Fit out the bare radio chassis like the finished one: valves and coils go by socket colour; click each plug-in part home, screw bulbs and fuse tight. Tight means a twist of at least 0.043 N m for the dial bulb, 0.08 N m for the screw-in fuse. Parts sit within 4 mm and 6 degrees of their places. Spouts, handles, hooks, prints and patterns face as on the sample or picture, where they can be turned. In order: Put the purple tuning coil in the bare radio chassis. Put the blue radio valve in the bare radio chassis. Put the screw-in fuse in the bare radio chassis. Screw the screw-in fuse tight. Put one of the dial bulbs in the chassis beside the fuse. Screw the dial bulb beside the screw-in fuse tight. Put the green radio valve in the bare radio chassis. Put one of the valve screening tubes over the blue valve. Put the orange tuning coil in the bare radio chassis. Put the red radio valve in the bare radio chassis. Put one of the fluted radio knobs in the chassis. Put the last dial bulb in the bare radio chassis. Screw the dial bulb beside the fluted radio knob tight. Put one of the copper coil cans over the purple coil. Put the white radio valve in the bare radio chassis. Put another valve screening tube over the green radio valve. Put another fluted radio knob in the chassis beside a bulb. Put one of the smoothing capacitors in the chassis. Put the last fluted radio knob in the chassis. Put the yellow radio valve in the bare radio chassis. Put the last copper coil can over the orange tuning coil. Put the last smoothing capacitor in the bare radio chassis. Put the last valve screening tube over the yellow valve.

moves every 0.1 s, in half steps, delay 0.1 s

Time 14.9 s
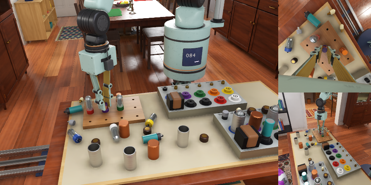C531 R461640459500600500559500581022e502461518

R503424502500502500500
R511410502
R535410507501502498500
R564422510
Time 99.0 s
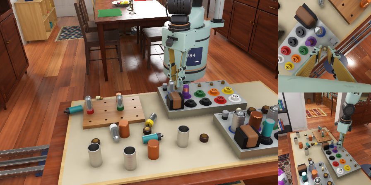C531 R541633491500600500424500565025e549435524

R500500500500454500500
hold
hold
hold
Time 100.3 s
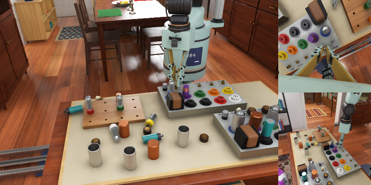C531 R540633492500600500414500551015e549435524

R500500500500580500500
R500500500500580500500
R500500500500580500500
R500500500500582500500
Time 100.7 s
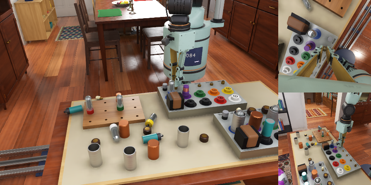C531 R540633491500600500460500592015e549435524

R500500500500582500500
R500500500500580500500
R499500502500580500500
R499500502500580500500
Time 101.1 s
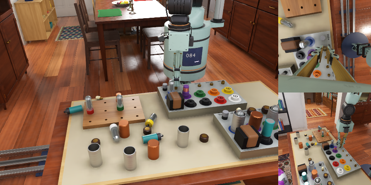C531 R540633491500600500521500598015e549435524

R499500502500580500500
R499500502499580497500
R499500502500582500500
R499500502502582504500
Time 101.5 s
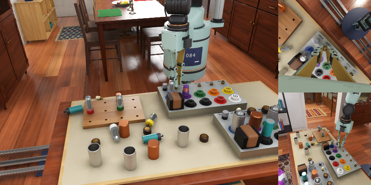C531 R540633491502600499574500567015e548435524

R500500500502580501500
R502500501498580496500
R501500503498582499500
R499500502503582502500
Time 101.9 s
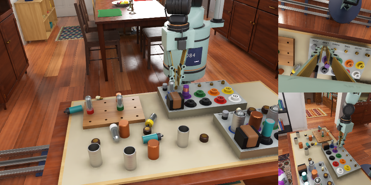C531 R540633491501600499599499511015e548435524

R499502502503580499500
R502502501499580497500
R501502503499580502500
R500502500502580501500
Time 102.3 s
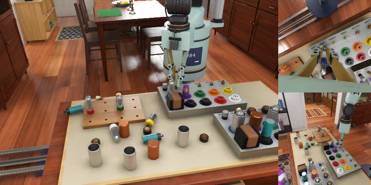C531 R540633491500600499587500450015e548435524

R502502501499580497500
R502502501501580498500
R501502503501580503500
R500502500500580500500
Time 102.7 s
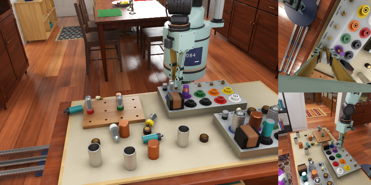C531 R540633491499600500542500409015e549435523

R502502501499580497500
R502502501501580498500
R500502500501580503500
R502502501498580499500
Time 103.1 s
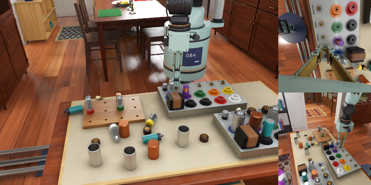C531 R540633491499600500481500402015e549435523

R502502501500580496500
R500502500500580500500
R500502500502580504500
R502502501500580500500
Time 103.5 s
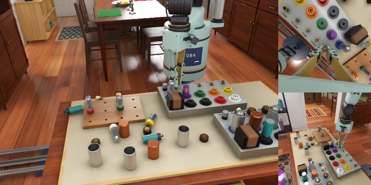C531 R540633491499600500427499432015e549435523

R502502501498580496500
R500502500498580499500
R500502500502580501500
R500502500501560498500
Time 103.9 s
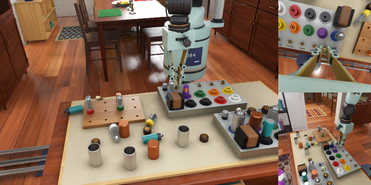C531 R540633491500600500401500487015e549435523

R502502501498528499500
hold
R500502500502500501500
hold
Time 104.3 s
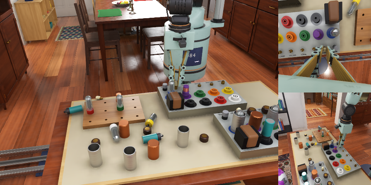C531 R540633491499600500400499508015e549435523

hold
R500502500501498503510
R500502500501498498509
R500502500501498498500
